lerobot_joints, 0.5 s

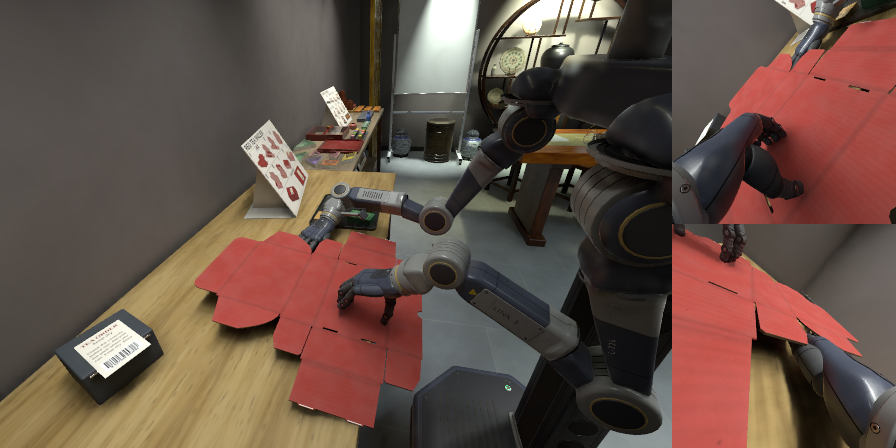R joints 7 36 8 52 54 -82 -87, 586 -125 758, 14 35 -93, 35 86 38, 28, tips 55 104 75, 27 141 100, 4 153 102, -17 145 98, -39 120 88. L joints -7 -11 -11 126 -3 -67 -5, 397 93 821, 20 0 -98, -92 35 -18, 72, tips 15 -3 124, 21 -90 126, 4 -90 125, -12 -91 122, -27 -92 108. Torso joints 529. Base. Camera 334 584 1317, 21 -84 -49, -97 -22 -4
{"right_j1.pos": 7.1, "right_j2.pos": 36.1, "right_j3.pos": 8.4, "right_j4.pos": 52.4, "right_j5.pos": 54.0, "right_j6.pos": -81.9, "right_j7.pos": -87.2, "right_grip.pos": 30, "right_thumb_x.pos": 55.1, "right_thumb_y.pos": 103.7, "right_thumb_z.pos": 74.5, "right_index_x.pos": 26.6, "right_index_y.pos": 141.2, "right_index_z.pos": 100.0, "right_middle_x.pos": 4.1, "right_middle_y.pos": 153.2, "right_middle_z.pos": 102.2, "right_ring_x.pos": -17.4, "right_ring_y.pos": 144.6, "right_ring_z.pos": 97.8, "right_little_x.pos": -39.2, "right_little_y.pos": 120.5, "right_little_z.pos": 88.4, "left_j1.pos": -7.0, "left_j2.pos": -10.7, "left_j3.pos": -11.2, "left_j4.pos": 125.5, "left_j5.pos": -2.8, "left_j6.pos": -67.3, "left_j7.pos": -4.7, "left_grip.pos": 75, "left_thumb_x.pos": 14.8, "left_thumb_y.pos": -2.6, "left_thumb_z.pos": 124.4, "left_index_x.pos": 20.8, "left_index_y.pos": -90.0, "left_index_z.pos": 125.6, "left_middle_x.pos": 4.3, "left_middle_y.pos": -90.1, "left_middle_z.pos": 125.1, "left_ring_x.pos": -12.5, "left_ring_y.pos": -91.3, "left_ring_z.pos": 121.7, "left_little_x.pos": -27.3, "left_little_y.pos": -91.8, "left_little_z.pos": 108.3, "t1.pos": 529.5, "forward.pos": 0.0, "left.pos": 0.0, "turn_left.pos": 0.0}

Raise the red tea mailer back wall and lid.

{"right_j1.pos": 4.0, "right_j2.pos": 46.3, "right_j3.pos": 7.1, "right_j4.pos": 38.2, "right_j5.pos": 56.4, "right_j6.pos": -81.8, "right_j7.pos": -92.4, "right_grip.pos": 29, "right_thumb_x.pos": 55.2, "right_thumb_y.pos": 104.8, "right_thumb_z.pos": 74.6, "right_index_x.pos": 27.0, "right_index_y.pos": 143.7, "right_index_z.pos": 96.6, "right_middle_x.pos": 4.2, "right_middle_y.pos": 152.7, "right_middle_z.pos": 102.2, "right_ring_x.pos": -17.4, "right_ring_y.pos": 144.6, "right_ring_z.pos": 97.7, "right_little_x.pos": -39.4, "right_little_y.pos": 123.0, "right_little_z.pos": 85.1, "left_j1.pos": -5.8, "left_j2.pos": -1.7, "left_j3.pos": -10.3, "left_j4.pos": 120.5, "left_j5.pos": 2.2, "left_j6.pos": -81.1, "left_j7.pos": -3.9, "left_grip.pos": 73, "left_thumb_x.pos": 16.7, "left_thumb_y.pos": -7.2, "left_thumb_z.pos": 125.2, "left_index_x.pos": 21.6, "left_index_y.pos": -90.8, "left_index_z.pos": 125.6, "left_middle_x.pos": 4.7, "left_middle_y.pos": -93.3, "left_middle_z.pos": 125.9, "left_ring_x.pos": -12.5, "left_ring_y.pos": -91.1, "left_ring_z.pos": 121.7, "left_little_x.pos": -28.0, "left_little_y.pos": -92.1, "left_little_z.pos": 108.0, "t1.pos": 528.8, "forward.pos": 0.1, "left.pos": 0.0, "turn_left.pos": 0.0}
